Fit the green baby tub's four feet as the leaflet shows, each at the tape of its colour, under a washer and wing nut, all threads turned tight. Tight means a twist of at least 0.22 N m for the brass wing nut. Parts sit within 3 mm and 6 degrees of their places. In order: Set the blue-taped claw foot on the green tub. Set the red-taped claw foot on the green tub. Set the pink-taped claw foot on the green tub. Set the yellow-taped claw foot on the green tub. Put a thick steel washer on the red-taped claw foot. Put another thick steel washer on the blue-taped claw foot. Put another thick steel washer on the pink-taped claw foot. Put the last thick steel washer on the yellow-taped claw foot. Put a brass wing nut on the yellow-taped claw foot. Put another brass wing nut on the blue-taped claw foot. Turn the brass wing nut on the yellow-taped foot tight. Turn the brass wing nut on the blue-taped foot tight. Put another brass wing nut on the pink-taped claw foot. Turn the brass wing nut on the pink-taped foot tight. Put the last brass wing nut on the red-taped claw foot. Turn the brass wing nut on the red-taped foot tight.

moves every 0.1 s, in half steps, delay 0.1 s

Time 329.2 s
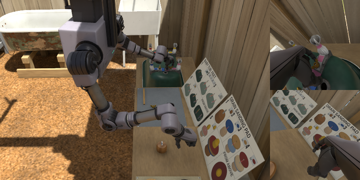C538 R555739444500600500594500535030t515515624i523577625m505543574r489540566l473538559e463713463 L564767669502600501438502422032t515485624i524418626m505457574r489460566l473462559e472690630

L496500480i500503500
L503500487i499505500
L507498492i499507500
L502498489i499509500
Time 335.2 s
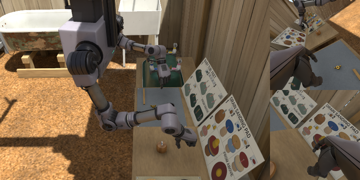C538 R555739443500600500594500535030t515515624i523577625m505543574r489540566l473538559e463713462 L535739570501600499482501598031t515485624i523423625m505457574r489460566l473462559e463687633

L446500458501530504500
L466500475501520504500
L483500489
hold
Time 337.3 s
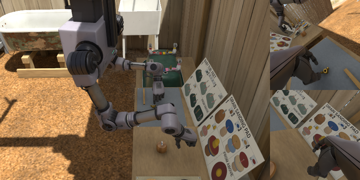C538 R555739443500600500594500535030t515515624i523577625m505543574r489540566l473538559e463713462 L527766561500600500501500600015t515475624i522433625m505456574r489460566l473462559e453709601

hold
L494514499
L488530501
L485542499
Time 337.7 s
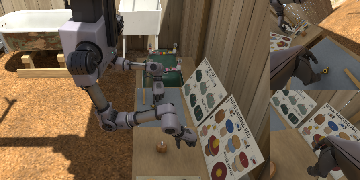C538 R555739443500600500594500535030t515515624i523577625m505543574r489540566l473538559e463713462 L527767561500600500501500600017t515476624i522431625m505457574r489460566l473462560e453709601

L488546501
L494540499
L498530500
L500514500
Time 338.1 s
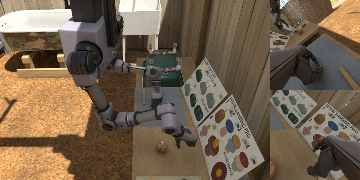C538 R555739443500600500594500535030t515515624i523577625m505543574r489540566l473538559e463713462 L525776561500600500501500600017t515476624i522431625m505457574r489460566l473462560e451710597

hold
hold
Lt500498500
Lt500495500i500503500
hold
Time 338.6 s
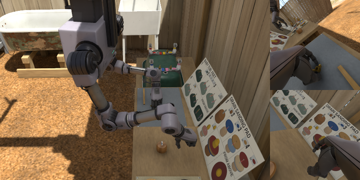C538 R555739443500600500594500535030t515515624i523577625m505543574r489540566l473538559e463713462 L525777561500600500501500600017t515476624i522431625m505457574r489460566l473462560e451710597

Lt500495500i500503500
Lt500495500i500503500
Li500503500
Lt500495500i500503501
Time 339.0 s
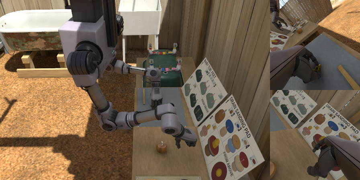C538 R555739443500600500594500535030t515515624i523577625m505543574r489540566l473538559e463713462 L525777562500600500501500600010t515471625i522435625m505457574r489460566l473462560e451710597

Lt500495500i500503501
Lt500495500i499504500
Lt500494500i499507500
Lt500495500
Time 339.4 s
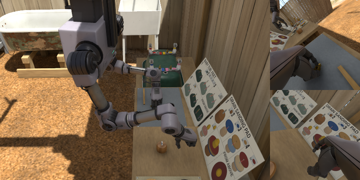C538 R555739443500600500594500535030t515515624i523577625m505543574r489540566l473538559e463713462 L525777561500600500501500600004t515466625i522438626m505457574r489460566l473462560e451710597

Lt501497499i500504499
Lt501491496i499508496m500500499r500500499l500500498
Lt502486495i499513494m500500497r500500497
Lt502485494i499514494l500500497
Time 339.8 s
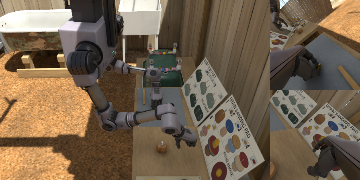C538 R555739443500600500594500535030t515515624i523577625m505543574r489540566l473538559e463713462 L525777561500600500501500600002t514465624i522440626m505457573r489460565l473462559e451710597

Lm500500497r500500497
Lt503486495m500500497r500500497l500500498
Lm500500497l500500498
Lm500500497r500500497l500500498
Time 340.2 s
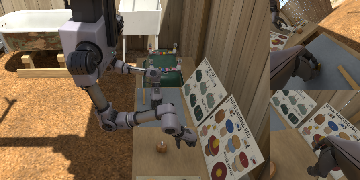C538 R555739443500600500594500535030t515515624i523577625m505543574r489540566l473538559e463713462 L525777561500600500501500600000t513464624i522440625m505456569r489460561l473462556e451710597

R498500500 L500498500
R483500506 L500486500i499514495m500500497r500499497l500499498
R467500509 L500468500
R459502511 L498444502
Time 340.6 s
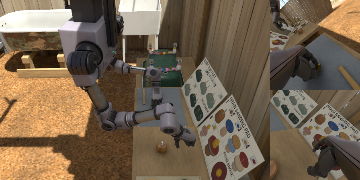C538 R553739444500600500594500535030t515515624i523577625m505543574r489540566l473538559e461713463 L525775561500600500501500600000t513464624i522440625m505456566r488459558l473462554e451710597

R465502509 L501426504t504487496m500499498r500499498l500499498
R479500507 L512416520500498500500
L527416541500494500500
L540436565500490500500
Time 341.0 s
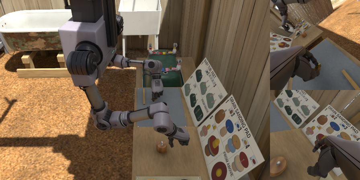C538 R547739445500600500594500535030t515515624i523577625m505543574r489540566l473538559e455715466 L526760564500600500500500600001t514464624i522440625m505456564r488458556l472461552e451707606

L550456581500488500500
L553468587498486500500
L556468592498484500500
L554470589500486500500
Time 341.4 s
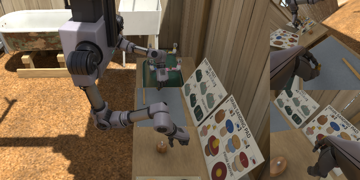C538 R547739446500600500594500535030t515515624i523577625m505543574r489540566l473538559e455715465 L536750580500600500491500600001t514464624i522440625m505455564r488458556l472461552e462690631

R500500500 L554468591500486500500
L553470587500486500500
L554470589500486500500
L550472583500486498500
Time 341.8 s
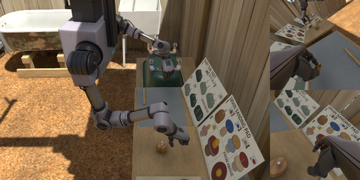C538 R547739446500600500594500535030t515515624i523577625m505543574r489540566l473538559e455715466 L548744599499600500481500598001t514464624i522440625m505455564r488458556l472461552e474668646

L544474570500488498500
L532482555500492500500
L522488536500494500500
L510494516
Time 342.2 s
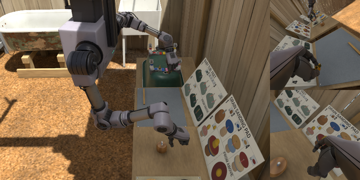C538 R547739446500600500594500535030t515515624i523577625m505543574r489540566l473538559e455715466 L556739612500600500473500596001t514464624i522440625m505455564r488458556l472461552e480657650

hold
hold
hold
B500502501
B500508502
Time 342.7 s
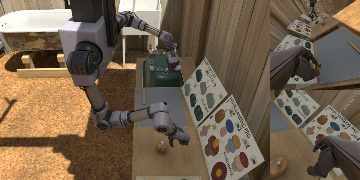C538 R547739446500600500594500535030t515515624i523577625m505543574r489540566l473538559e455715466 L557739614500600500472500596001t514464624i522440625m505455564r488458556l472461552e481656650

B501517505
B501527508
B501537511
B501546513
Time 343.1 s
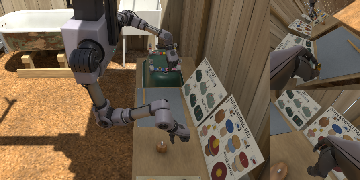C538 R549739453500600500593500536030t515515624i523577625m505543574r489540566l473538559e458715472 L557739621500600500471500596001t514464624i522440625m505455564r488458556l472461551e481656657

B502553515
B502559517
B502564519
B501569521
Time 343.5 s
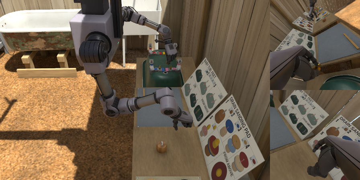C538 R557739478500600500592500540030t515515624i523577625m505543574r489540566l473538559e465715493 L558739646500600500467500594001t514464624i522440625m505455564r488458556l472461551e480656678

B501570521
B502572521
B502572521
B502571521
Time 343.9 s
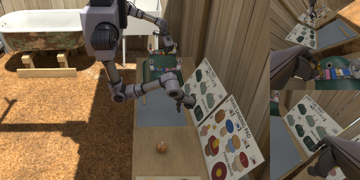C538 R566739514500600500589500546030t515515624i523577625m505543574r489540566l473538559e473715523 L556739682500600500461500592001t514464624i522440625m505455564r488458556l472461552e477656709

B502568520
B502566519
B501560518
B501554516
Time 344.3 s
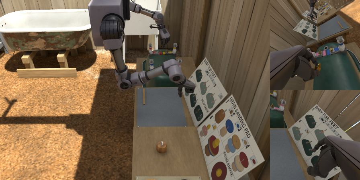C538 R573739549500600500586500551030t515515624i523577625m505543574r489540566l473538559e479715553 L553739717500600500456500590001t514464624i522440625m505455564r488458556l472461551e472656739

B501547514
B502538511
B501530509
Lt505486496m500499499r500499500l500499499 B501521506
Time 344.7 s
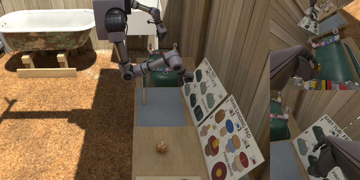C538 R576739575500600500584500554030t515515624i523577625m505543574r489540566l473538559e482715574 L549739741500600500452500588001t514464624i522440625m505455564r488458556l472461551e468656760

B500511503
hold
hold
hold
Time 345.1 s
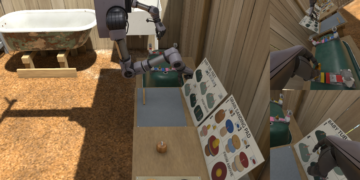C538 R577739582500600500583500555030t515515624i523577625m505543574r489540566l473538559e483715580 L548739747500600500451500587002t516464624i522440625m505454563r488457556l472460551e466656765

hold
Lt502486495
hold
hold
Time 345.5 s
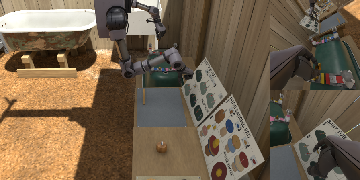C538 R576739581500600500583500555030t515515624i523577625m505543574r489540566l473538559e483715580 L548739747500600500451500587002t516464624i522440625m505454563r488457556l472460551e466656765

hold
L498518502
L496538504
L494564506
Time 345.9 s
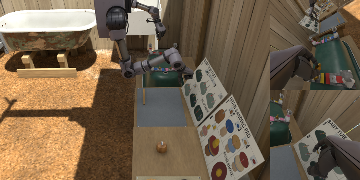C538 R577739581500600500583500555030t515515624i523577625m505543574r489540566l473538559e483715580 L548740747500600500451500587002t515464624i522440625m505454563r488457556l472460551e466657765

L494580510
L494588508
L496582506
L496566502
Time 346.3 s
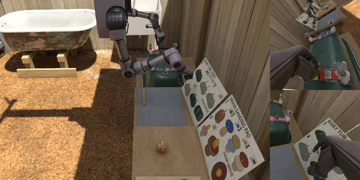C538 R576739581500600500583500555030t515515624i523577625m505543574r489540566l473538559e483715580 L547755749500600499451501587002t515464624i522440625m505454563r488457556l472460551e465676755

L498542500
L500520502
hold
L500500500
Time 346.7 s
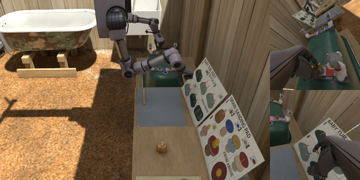C538 R576739581500600500583500555030t515515624i523577625m505543574r489540566l473538559e483715580 L546765749500600499451501587002t515464624i522440625m505454563r488457556l472460551e467685749

hold
hold
hold
hold
hold
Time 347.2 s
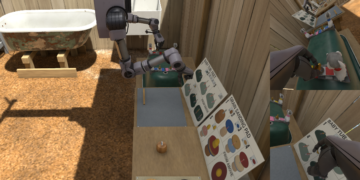C538 R576739581500600500583500555030t515515624i523577625m505543574r489540566l473538559e483715580 L546765749500600500451500587002t515464624i522440625m505454563r488457556l472460551e467685749

L500508500
L502516500
L502518500
L500514500
hold
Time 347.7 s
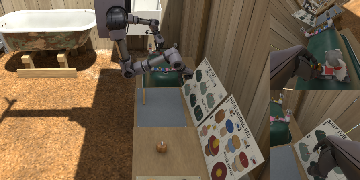C538 R576739581500600500583500555030t515515624i523577625m505543574r489540566l473538559e483715580 L547768749500600500451500587002t515464624i522440625m505454563r488457556l472460551e468687747

hold
hold
L502500502502510500500t502487495
L502500500500520500500
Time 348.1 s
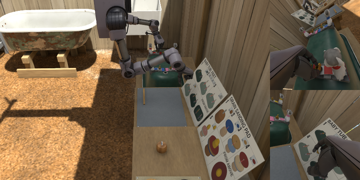C538 R576739581500600500583500555030t515515624i523577625m505543574r489540566l473538559e483715580 L546769749500600500452500588002t515464624i522440626m505454563r488457556l472460551e468688747

L502500500500528500500
L502500500500534500500
L502500500500536500500
L502500500500534500500
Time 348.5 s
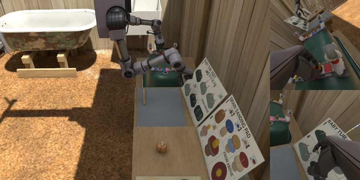C538 R576739581500600500583500555030t515515624i523577625m505543574r489540566l473538559e483715580 L547769749501600500471500596002t516464624i522440626m505454563r488457556l472460551e473690745

L500500500500528500500t500487496
L500500500500520500500
L500500500502510500500
hold
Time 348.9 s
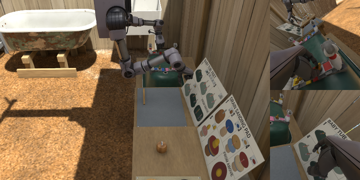C538 R576739581500600500583500555030t515515624i523577625m505543574r489540566l473538559e483715580 L547769749501600499488501599002t515464624i522440626m505454563r488457556l472460551e479692742

L502500500500502500500
hold
hold
Lt501490497i499511496
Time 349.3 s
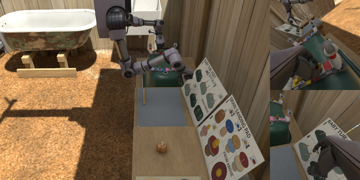C538 R576739581500600500583500555030t515515624i523577625m505543574r489540566l473538559e483715580 L547769749501600500489500599003t515465624i522440626m505454563r488457556l472460551e480692742

Lt501497499i500504499
Lt500501500i500499500
hold
Lt499501500i500499500
Lt500501500
Lt500503500i500497500
Lt500507500i501493500m500501503r500501503l500501502
Lt500511500i501490499m500502507r500501505l501502505
Lt500512500i501489500m500502507r500501505l501503506
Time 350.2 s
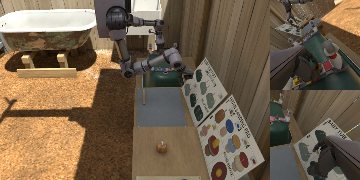C538 R576739581500600500583500555030t515515624i523577625m505543574r489540566l473538559e483715580 L547769749501600500490500599009t515469624i522435626m505455563r488457556l472460551e480692742

Lt500513500i501490500m500501507r500501506l500502506
Lm500500505r500501505
Li500497500r500501504l500500503
Lm500500502r500501502
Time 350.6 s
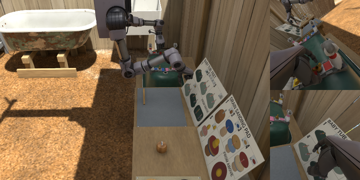C538 R576739581500600500583500555030t515515624i523577625m505543574r489540566l473538559e483715580 L547769749501600500490500599028t515483624i523423626m505457572r489459564l473463558e480692742

hold
hold
hold
L498496516
L493492528
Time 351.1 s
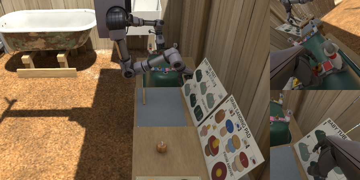C538 R576739581500600500583500555030t515515624i523577625m505543574r489540566l473538559e483715580 L547769749501600500490500599030t514485624i523422626m505457574r489460566l473463560e480692742

L488494526
L482498514
L480502514
L484500524
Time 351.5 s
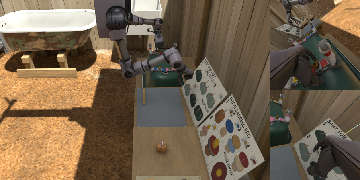C538 R576739581500600500583500555030t515515624i523577625m505543574r489540566l473538559e483715580 L544768753501600500489500599031t515485624i523422626m505457574r489460566l473463560e479690744

L493500536
L505500542i500504500
L525500532
L540500517i499507500
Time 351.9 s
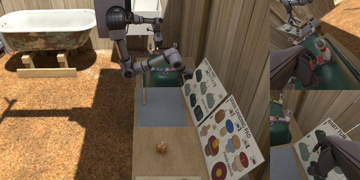C538 R576739581500600500583500555030t515515624i523577625m505543574r489540566l473538559e483715580 L543768760501600499489501599032t515485624i524419626m505457574r489460566l473463560e481688745

L542500495
L536498477i500504499
L523500462
L505502456
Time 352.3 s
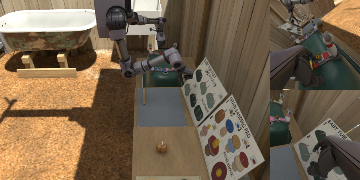C538 R576739581500600500583500555030t515515624i523577625m505543574r489540566l473538559e483715580 L551767759501600500490500599028t514485624i523428625m505457574r489460566l473463560e491689741

L483504460i500496500
L467504471i501494501
L458504491i501492501
L454506511i501492501
